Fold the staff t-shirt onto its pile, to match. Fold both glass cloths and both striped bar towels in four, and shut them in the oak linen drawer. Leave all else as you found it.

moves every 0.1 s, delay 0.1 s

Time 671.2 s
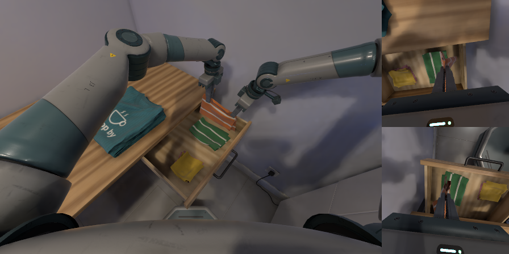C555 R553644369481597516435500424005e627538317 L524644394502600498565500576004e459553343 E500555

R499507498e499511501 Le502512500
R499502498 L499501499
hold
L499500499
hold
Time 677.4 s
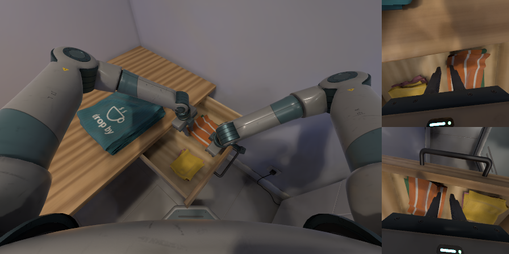C555 R526676338491596526434514426028e607573329 L497676363511599508565486575028e420562343 E500555

R493496491497500503500 L493495491496500503500
R493493492497500503500 L493493492496500503500
R494491492497500503500 L494491492497500503500
R494489493497500503500 L494489493497500503500
R495489494497499502500 L495488494497500503500
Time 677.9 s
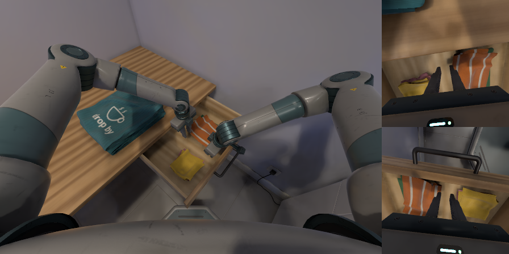C555 R523674335486597521433507426028e608571329 L494674360507600503566493575028e420560343 E500555

R496489495498500502500 L497488495
R497489496498500501500 L498489496498500501500
R498488497 L498489497499500501500
R499488498499500501500 L498488498499500501500
R499487498499500501500 L498487498499500501500
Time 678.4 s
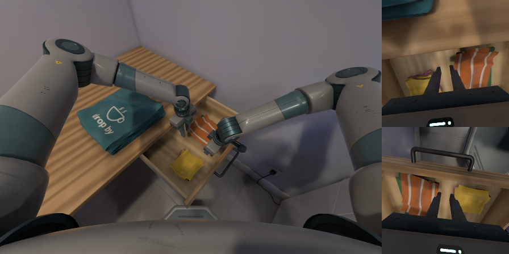C555 R522669334484597518434503425028e609568329 L493669359504600500566497575028e419557343 E500555

R499488498499500501500 L498487498499500501500e502490501
R499487498499500501500 L499488498499500501500
R499488499499500501500 L499488498499500501500
R499490499 L500490498
R499493499 L500493499
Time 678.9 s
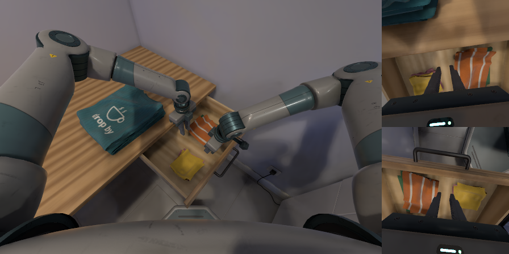C555 R521663333482597517433501425028e611564329 L493663358503600499566499575028e419552343 E500555

hold
hold
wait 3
L499499499
L498499499
hold
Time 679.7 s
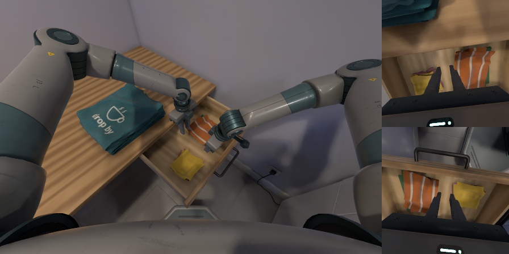C555 R521662333482597516434500425028e611564329 L493662358503600498566500575028e419552343 E500555

hold
hold
R501495498500502501500 L499495498500500500503
R502491498499504501500 L498489497500500500504
R505483497499509502500 L496481495
R506478497498512502500 L495474494
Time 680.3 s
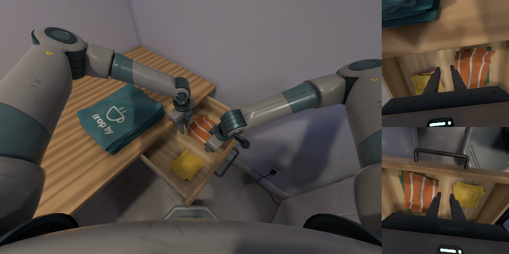C555 R522660333482597516431499427028e613563328 L492660358503600498566500575032e418550343 E500555

R508476496498515503500 L494470492
R508477495497516504500 L493469491500500500504
R510484494497517504500e516496490 L492471490500501500500e491479497
R510491494497517504500e517501489 L491473490500503500500
R510497493497518505500e517504488 L491476490500504501500
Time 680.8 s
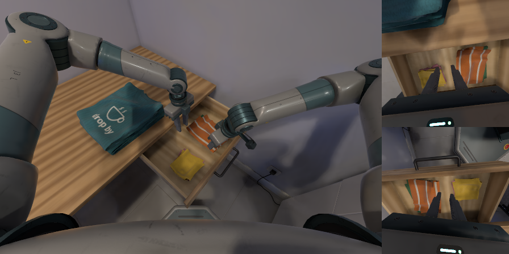C555 R526652331480597517416493446028e620561324 L489648355503600499566499575036e413540341 E500555

R510499492497517505500e518509486 L490478489500505501505
R511499492498517505500e520511484 L491479489500505501500
R511499492498517505500e519510484 L490480489500506501500
R512500491498517505500 L490481488500506501500
R512499491497517506500 L489482488500506500504
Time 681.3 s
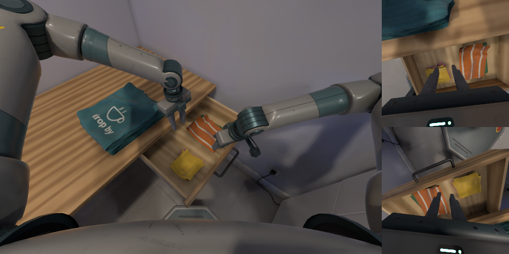C555 R531652328478596519406484470028e628565317 L485639350501600499572500569041e408533339 E500555

R512499490497517506500 L488483487500506500500
R512499490497517505500 L488483487501505501500
R512499490498517505500 L487483486501505501500
R512499490498517505500 L487483485500506501504
R512500490498517506500 L486483485500506501500
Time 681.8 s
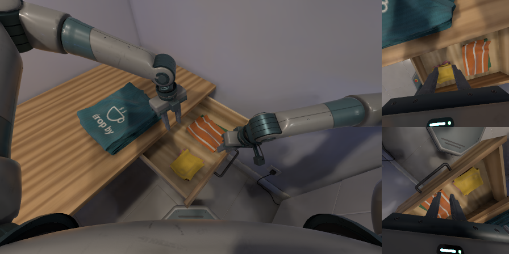C555 R536651324475594522403475496028e636569308 L480631345501600500578499563049e402528336 E500555

R512500490498517506500 L485482485500506501505
R513501489497517506500 L484481483500507501500
R513502490497515506500 L483479483500509500504
R510502493498511504500 L481478481500510500500
R505501496499505502500 L480479482500511500500
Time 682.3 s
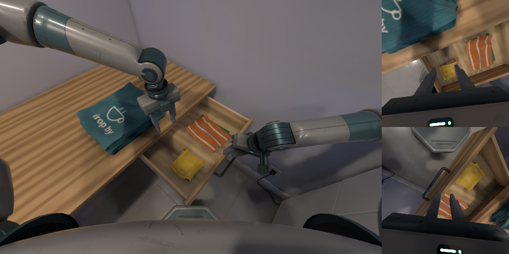C555 R542652320472593524408467522028e644573297 L473623338500600500584500554058e394522331 E500555

R500500498 L485486486
L492493493
hold
hold
hold
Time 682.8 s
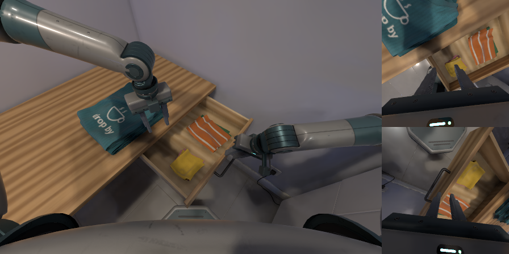C555 R543653320472593524409466524028e644573297 L469619335500600500588500547058e390520329 E500555

hold
hold
R499499499
hold
R499499499
hold
R499499499
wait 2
R501499499499502500500 L497498498500501500500e498496498
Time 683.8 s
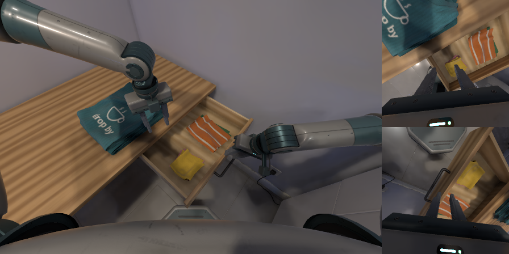C555 R542653320472593524409466524028e644573297 L469619335500600500588500547058e390520329 E500555

R503499499498503499500 L494496497500502500504
R507501500496506498500 L490493495500504500500
R510502500494509498500e498494503 L485491493500506500504
R511505501493511497500 L481489492500507500500
R512507501493512497500 L477489491500507500503
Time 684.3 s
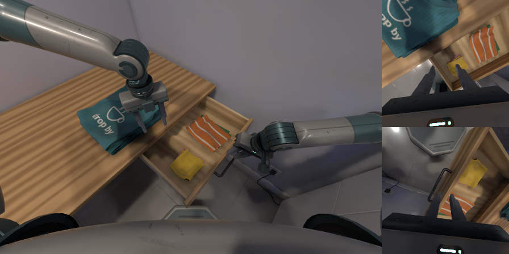C555 R546653320476595521412470535028e644571297 L464616333500600500591500541066e385518325 E500555

R511509501493512497500 L475489489500507500500
R511510501493512497500 L472489489500508500504
R512514501493512497500 L469490488500509500500
R511517500494513498500 L466491488500509500505
R510521500495513499500 L465491487500509500500
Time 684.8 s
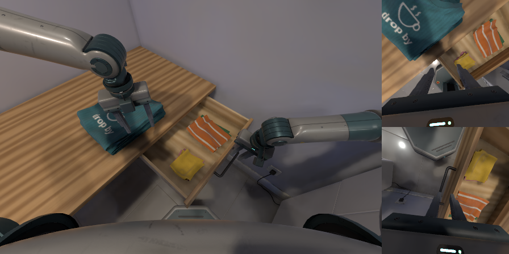C555 R551659321483598514419478554028e644573298 L452612329501600500596499529078e371518315 E500555

R507524500496512499500 L465491487500509501500
R503527501498509499500 L469492488500508501500e473502472
R500527502 L473493489500507501500e478501475
R498523502500502500500 L480495492499505500500
R498517502 L487496494499504500503
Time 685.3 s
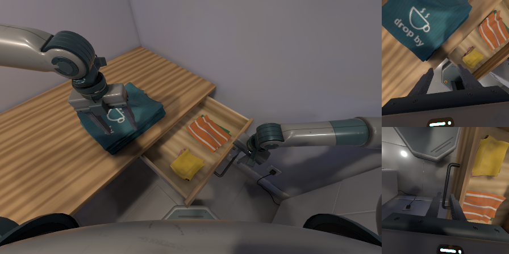C555 R553671322486598513426481565028e642579298 L438608324501600500598499517078e359519303 E500555

R498510500 L494498496
R499504500
hold
L500499499
hold
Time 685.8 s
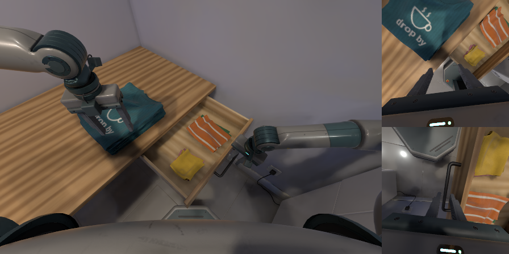C555 R552673322485598513426481565028e641581298 L437608323500600500599500515081e357520301 E500555

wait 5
R501500500
hold
hold
R500499499
hold
hold
R500501499
R499504500
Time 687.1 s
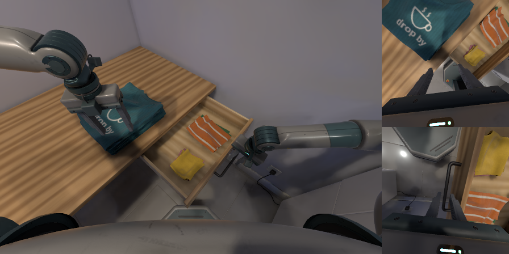C555 R552673322485598513426481565028e641581298 L437608324500600500599500515081e357520301 E500555

R498509500e497502504
R498512501
R498514501
R498514501
R498512500
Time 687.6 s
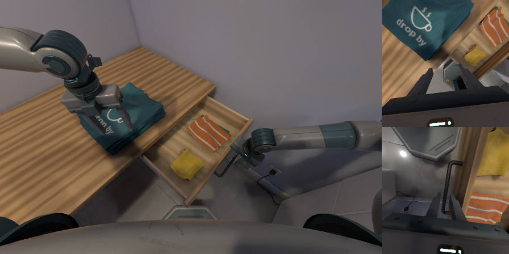C555 R551679323485598512426481565028e639583299 L437608324500600500599500515081e357520301 E500555

R499509500
hold
hold
hold
hold
R500499500500500500472
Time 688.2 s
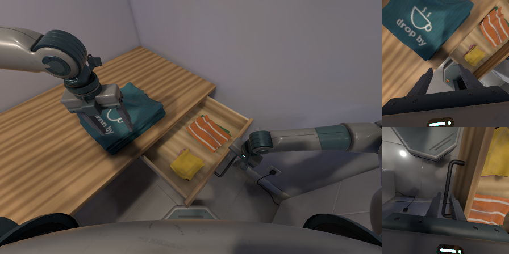C555 R551681323485598513426481565028e639585299 L437608324500600500599500515081e357520301 E500555

hold
hold
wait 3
R498499502
R494499505
R488499510
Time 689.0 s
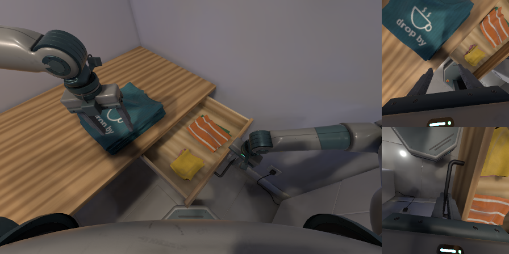C555 R551681324486598512426481564012e638585300 L437608324500600500599500516081e357520301 E500555

R481499515
R477499520
R474499521
R474499522
R474499522
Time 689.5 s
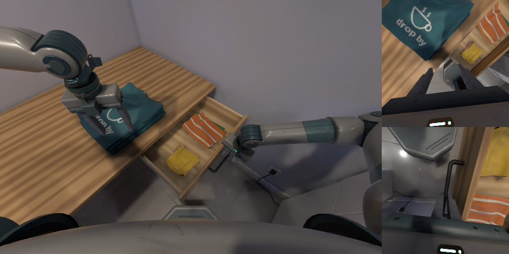C555 R543681331486598512426482564012e630587308 L437608324500600500599500515081e357520301 E500555

R474499522
R473499522
R473499522e475502519
R473499522e475501519
R474499522
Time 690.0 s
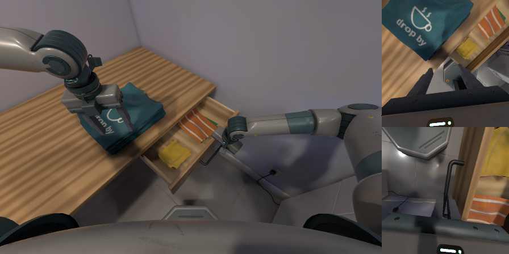C555 R532681340486598511426482565012e620588316 L437608324500600500599500516081e357520301 E500555

R474499522
R474499522
R474499522
R474499522
R474499522
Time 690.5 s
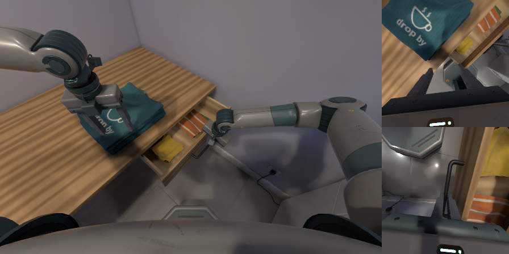C555 R522681349486598511426482565012e610588323 L437608324500600500599500515081e357520301 E500555

R473499522
R474499522
R474499522
R474499522
R474499522
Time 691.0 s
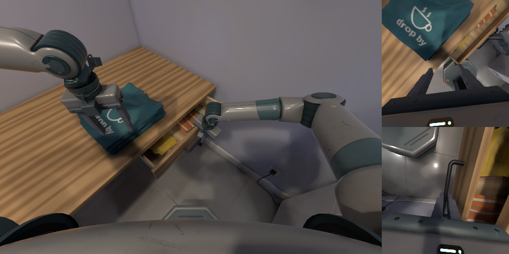C555 R512681358486598511426482564012e599589328 L437608324500600500599500515081e358520301 E500555

R474499522
R474499522
R474499522
R475499521
R477499519
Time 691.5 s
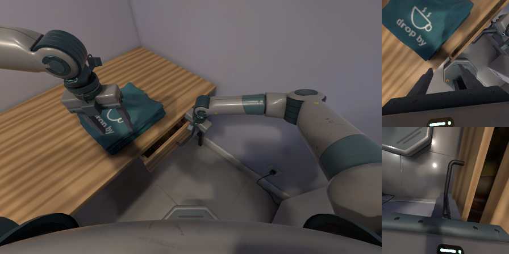C555 R502681367486598511426482564012e588589332 L437608324500600500599500515081e358520301 E500555

R481499516
R486499512
hold
R495499504
hold
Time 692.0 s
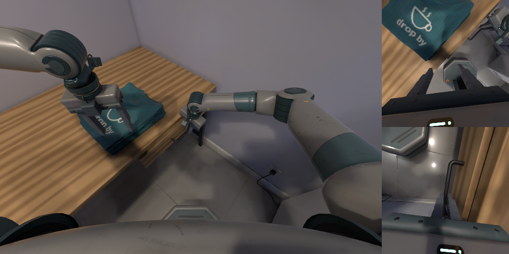C555 R497681371486598511426482564012e582589333 L437608323500600500599500516081e358520301 E500555

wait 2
R497499502
R497499503
R495499504
R494499505
R493499506
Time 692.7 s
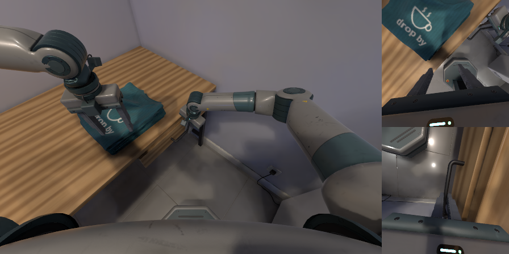C555 R496681371486598511426482564012e581590334 L437608323500600500599500516081e358520301 E500555

R493499506
R493499506
R493499506
R493499506
R493499506
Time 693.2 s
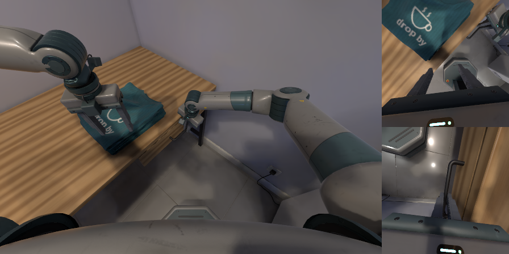C555 R494681373486598511426482564012e578590334 L437608323500600500599500516081e358520301 E500555

hold
R495499504
hold
hold
R497499503502501501510
R499499501502501501515
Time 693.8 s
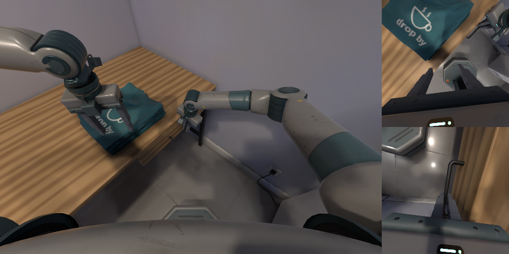C555 R493681374486598511426482564012e577590335 L437608324500600500599500515081e357520301 E500555

R502500498
R505499495
R504496496
R503494497
R501491498
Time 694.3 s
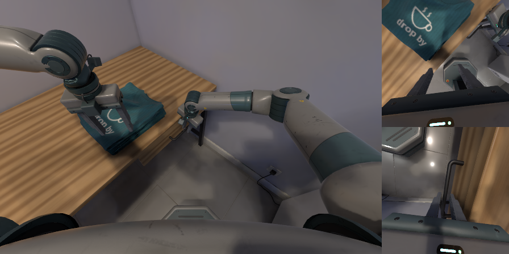C555 R494681373486598513426481565027e580589334 L437608323501600500599500515081e358520301 E500555

R501488498
R502481498
R505474496500500500505
R508469494
R511469492499499499508
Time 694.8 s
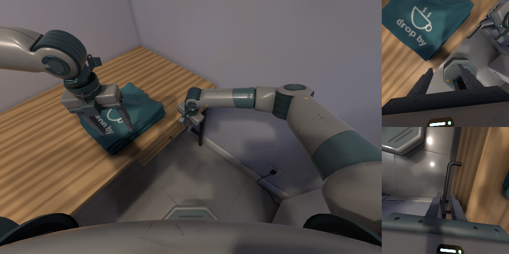C555 R495673372486598513426481565032e583585335 L437608323501600500599499516081e358520301 E500555

R514470489499498499500
R517471487499498498508
R521473484499498498500
R523474483499498498511
R524475482498497498500
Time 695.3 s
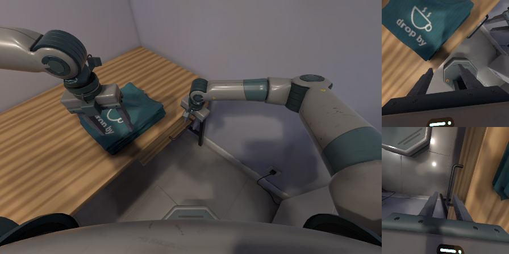C555 R502661367487598512424483563059e592577335 L437608323501600500599499515081e358520301 E500555

R523475483498496498513e520480498
R523475485498496498500
R523475485498496498513
R525476486498496497500
R525476486498496497511
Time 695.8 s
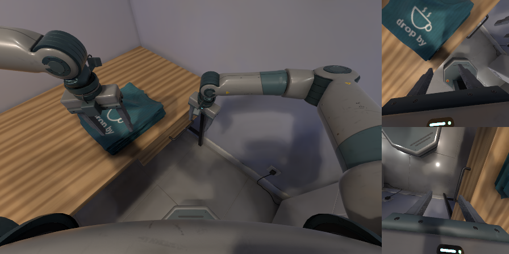C555 R512650360489599509421486559085e601569333 L437608323501600500599499516081e358520301 E500555

R525478488498496497500
R523480489498496498504
R519485491498497498500
R514489493499498498500
R508494495
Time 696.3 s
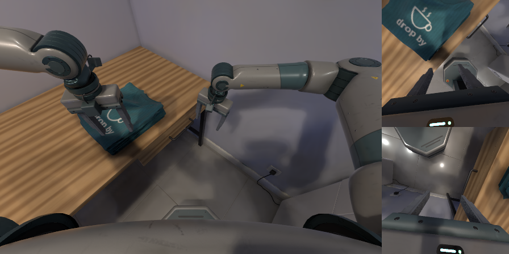C555 R521642356492600506417490555100e608563331 L437608323501600500599500515081e358520301 E500555

hold
hold
R501499499
hold
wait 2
E508497
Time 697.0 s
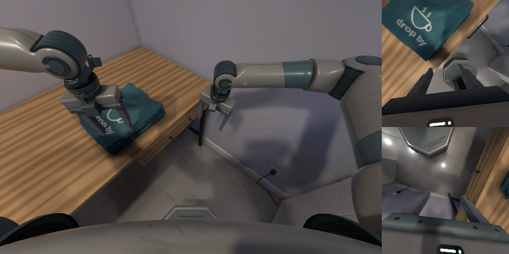C555 R523641355494600506416491554100e609562330 L437608323501600500599500515081e358520301 E500555

E531489
E558480
E575474
E569476
E545484
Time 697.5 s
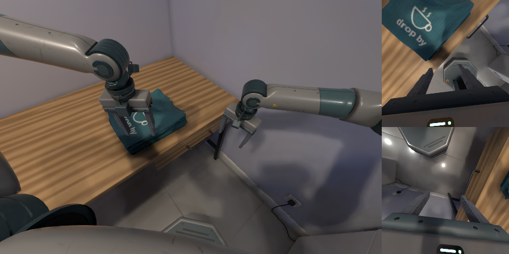C549 R554642343495600507434491575100e631564296 L463610335500600500599500488081e381521335 E516550

hold
hold
hold
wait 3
R500498499 L500498499
R500494499e500495500 L500494499e502495501
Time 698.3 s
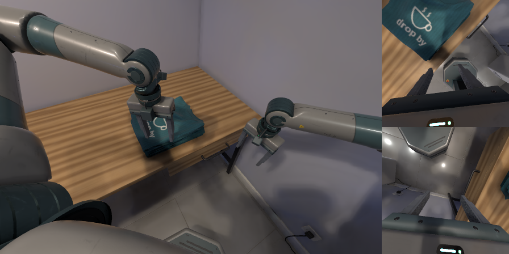C548 R563643338496600508440491580100e635564285 L471610337500600500598500481081e389522343 E520548

R500487499e500487500 L500487499e502488501
R500478499e500479500 L500478499e502479501
R500471499e500473500 L500471498e501474501
R500465499e500469500 L500465498e501470500
R500466499e500470500 L501466498e501470500
